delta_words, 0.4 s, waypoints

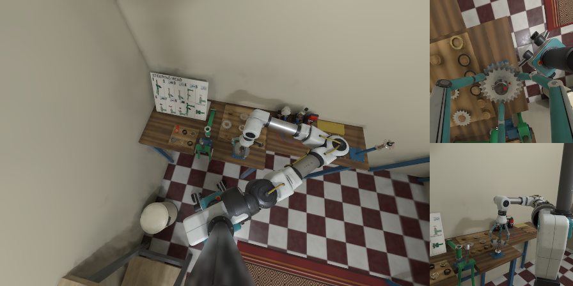R 175 900 305, 0 100 0, -85 0 -53, 88, tips 0 -50 199, 44 25 199, -44 25 199. Base. Camera 1783, 0 93 36, 100 0 0

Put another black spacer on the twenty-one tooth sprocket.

R up 28 away 17 ccw 5 close 29t500516500i486492500m513492500 B500500500
